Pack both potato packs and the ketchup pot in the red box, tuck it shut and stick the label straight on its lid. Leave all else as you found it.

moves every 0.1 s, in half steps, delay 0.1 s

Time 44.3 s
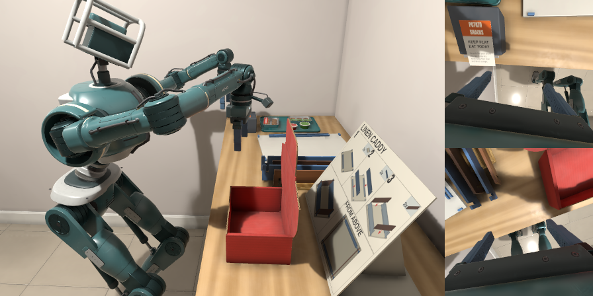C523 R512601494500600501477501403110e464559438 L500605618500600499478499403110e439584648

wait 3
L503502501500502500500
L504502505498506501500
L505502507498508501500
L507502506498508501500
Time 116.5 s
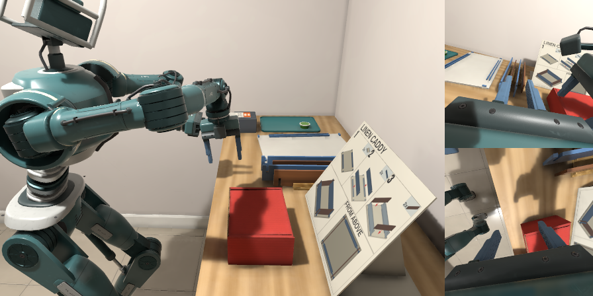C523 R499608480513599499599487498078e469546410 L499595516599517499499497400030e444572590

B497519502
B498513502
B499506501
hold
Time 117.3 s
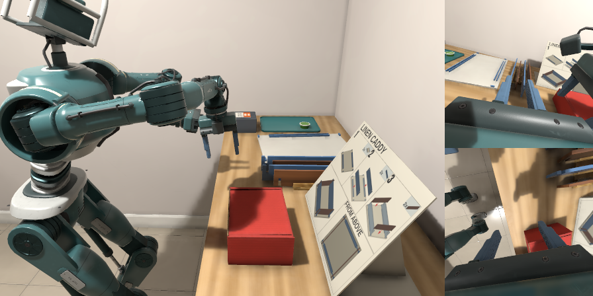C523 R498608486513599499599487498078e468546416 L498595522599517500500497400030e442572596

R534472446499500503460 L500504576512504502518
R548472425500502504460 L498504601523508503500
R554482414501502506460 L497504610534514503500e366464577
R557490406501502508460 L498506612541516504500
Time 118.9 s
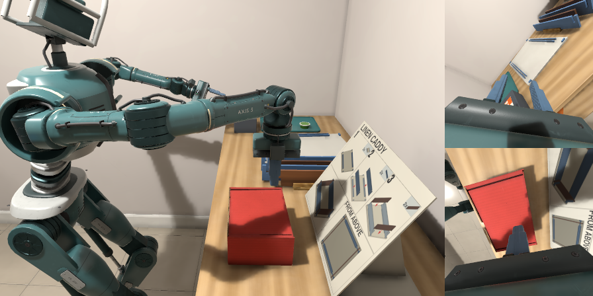C523 R530605434500600500600500495000e464551399 L497598614593529477464586463048e374563618

L500508611540522496500
L498506612537522495500
L497504610534518494500
L498504597524512496500
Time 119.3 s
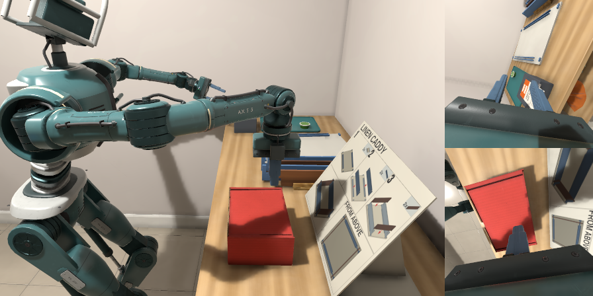C523 R530605434500600500600500495000e464551399 L497600638590532472465593494048e383564619

L500504576513506499500
L501502543
hold
L499500503
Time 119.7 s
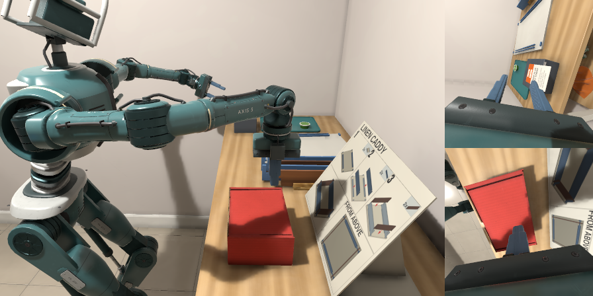C523 R530605434500600500600500494000e464551399 L497600648590533471466594501048e390564620

hold
hold
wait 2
L497500499
hold
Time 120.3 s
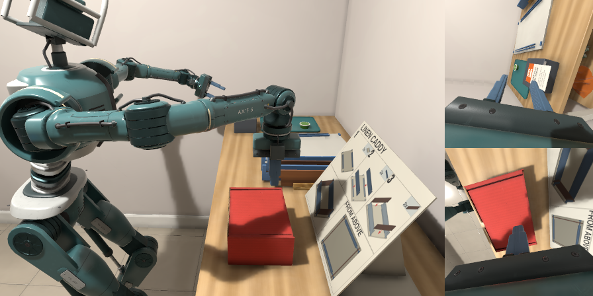C523 R530605434500600500600500494000e464551399 L497600648590533471465594500048e390564620

hold
hold
L500530500
L500562500
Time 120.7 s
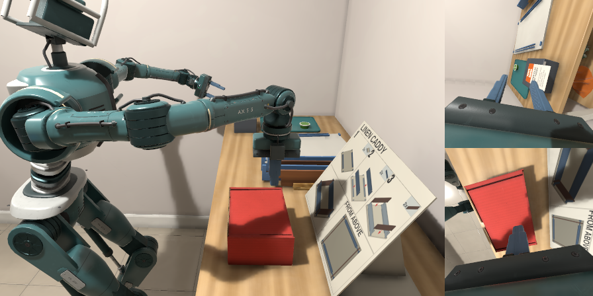C523 R530605434500600500600500494000e464551399 L496600648590533471466594500048e390564620

L502584499
L509586496
L523568492
L535544489502500499500
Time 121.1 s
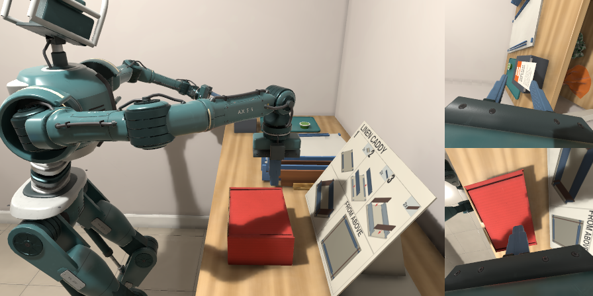C523 R530605434500600500600500495000e464551399 L498618648590533471466594500048e399568619

L538522488
L535512489500500500500
L522504495
hold
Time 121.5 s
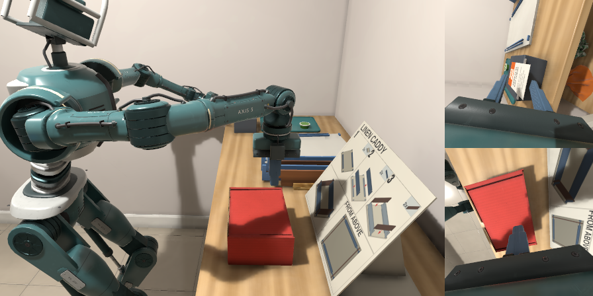C523 R530605434500600500600500494000e464551399 L505622646590533471466594500048e406570617

L500500500
L499500498500500500460
L500500500500500500460
L500500500500500500460
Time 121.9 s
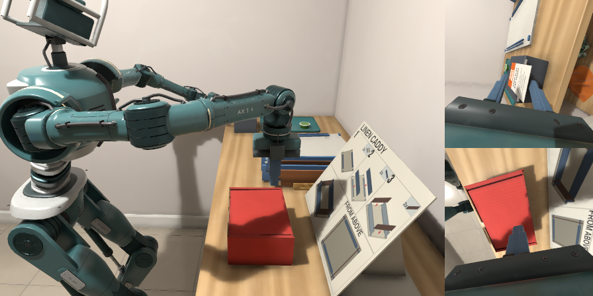C523 R530605434500600500600500494000e464551399 L506622645590533471466594500039e406570617

L500500500500500500466
hold
hold
hold
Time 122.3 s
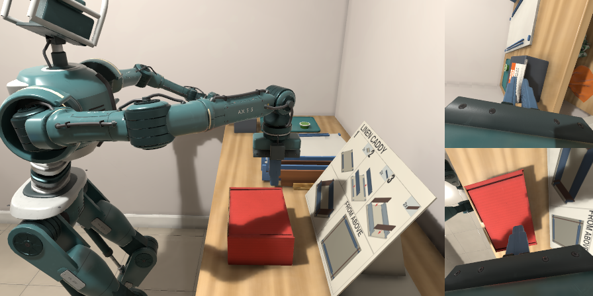C523 R530605434500600500600500494000e464551399 L506622646590533471466594500003e406570617

hold
hold
hold
L489494500
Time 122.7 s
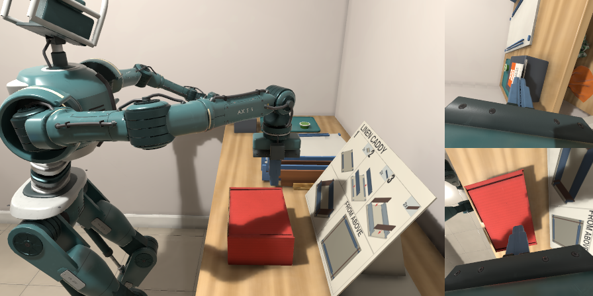C523 R530605434500600500600500494000e464551399 L505622646590533471466594500000e406570617

L478486501
L470482500
L470478500
L463464501
